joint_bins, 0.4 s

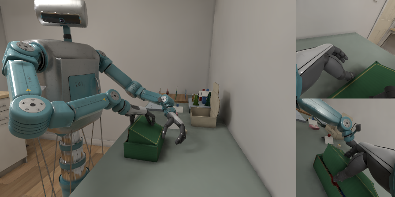R joints 57 35 -79 116 23 -48 61, 438 9 104, 8 34 -94, 82 52 26, 78, tips 17 -1 126, 21 91 128, 4 95 126. L joints 50 15 -50 61 75 -43 24, 581 1 61, -22 -72 -66, -98 19 12, 49, tips 15 -13 125, 21 -78 125, 4 -78 125. Torso joints 369. Base. Camera 694 -694 412, -30 93 -23, 95 31 1

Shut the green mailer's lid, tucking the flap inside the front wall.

149 124 120 110 198 127 113 207 128 125 128 128 133 127 128 129 128 128 128 128 127 128 128 127 142 128 127 127 128 128 128 128 128 128 128 128 128 128
